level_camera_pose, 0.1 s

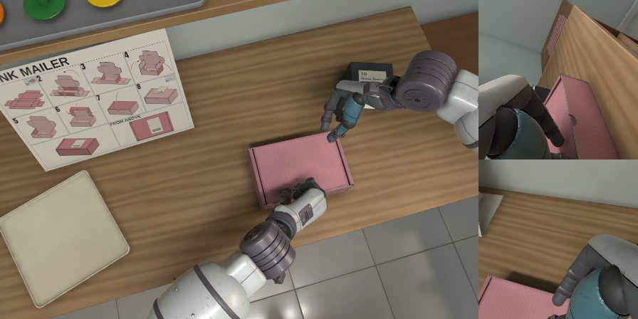R 225 823 316, -34 81 -49, -20 44 87, 5, tips 21 39 154, 24 75 155, 9 54 93. L 150 913 189, -13 81 56, -92 10 -37, 2, tips 22 -42 153, 24 -75 155, 9 -54 92. Camera 1007, 2 96 28, 100 -2 0
R556706329466581451480544587005t500500500i500500500m500500500 L537728297487581556408510463002t500500500i500500500m500500500

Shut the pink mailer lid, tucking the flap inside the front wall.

R559706330467585458483539591006t500499499i500501499 L537724298487582555407510464003
